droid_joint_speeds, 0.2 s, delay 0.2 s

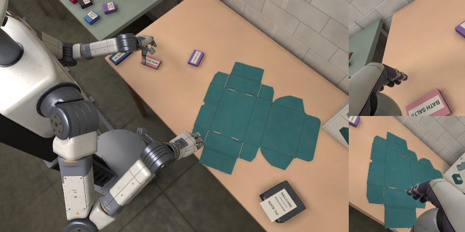R joints -44 29 51 144 57 -77 -1, 277 -408 1021, 0 0 -100, 100 0 0, 96, tips 15 -12 123, 21 106 124, 4 106 125, -13 107 122, -28 104 102. L joints 16 12 -42 106 -14 -95 64, 493 91 889, 0 0 -100, -91 -42 0, 96, tips 15 11 123, 21 -103 125, 4 -104 125, -12 -106 122, -28 -100 105. Torso joints 812. Camera 140 -618 1933, 20 33 -92, 75 -66 -7

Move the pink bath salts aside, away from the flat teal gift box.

[0.00, 0.00, 0.00, 0.00, 0.00, 0.00, 0.00, 0.00, 0.000, 0.000, 0.000, 0.000, 0.000, 0.000, 0.000, 0.000, 0.000, 0.000, 0.000, 0.000, 0.000, 0.000, 0.000, -0.01, 0.06, -0.07, -0.10, 0.04, 0.14, 0.09, 0.10, -0.001, -0.041, 0.003, 0.000, 0.025, 0.004, 0.000, 0.018, 0.000, 0.000, 0.022, 0.001, 0.004, 0.041, 0.025, 0.000]
